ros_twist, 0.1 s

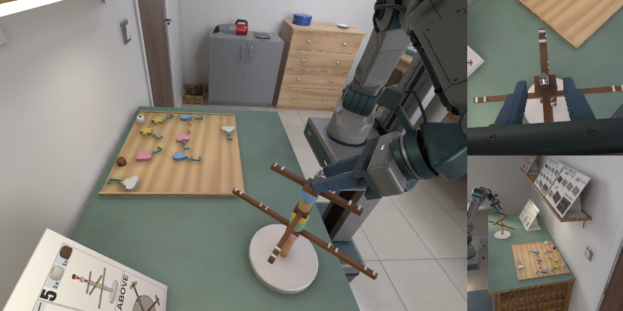R 379 439 312, 51 -42 -75, -64 -77 -1, 42. Base. Camera 587 721 597, -10 -76 -64, -99 6 8

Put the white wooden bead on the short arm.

twist: {linear: {x: 0.104, y: -0.081, z: 0.014}, angular: {x: 0.00, y: 0.00, z: 0.00}}
gripper: {position: 0.042}
cmd_vel: {linear: {x: 0.000, y: 0.000}, angular: {z: 0.00}}
